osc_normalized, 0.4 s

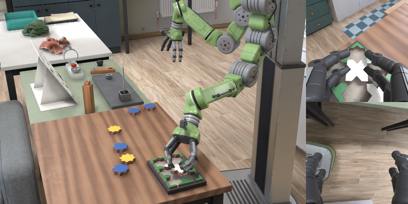R 334 -381 129, 19 -8 -98, 27 -95 13, 126, tips 18 -74 147, 18 74 147, -18 74 147, -18 -74 147. L 494 611 61, 41 65 -64, 84 -54 0, 26, tips 18 22 146, 18 -21 147, -18 -22 147, -18 23 147. Base. Camera 729 1825 852, -12 -90 -41, -99 14 -3

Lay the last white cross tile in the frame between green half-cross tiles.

[0.000, 0.000, 0.000, 0.000, 0.000, 0.000, -1.00, 0.000, 0.000, 0.000, 0.000, 0.000, 0.000, 0.000, 0.000, 0.000, 0.000, 0.000, 0.000, 0.000, 0.005, -0.092, 0.000, 0.000, 0.000, 0.55, 0.000, 0.007, 0.000, 0.000, -0.014, 0.000, 0.000, -0.012, 0.001, 0.000, 0.008, 0.001, 0.000, 0.000, 0.000]
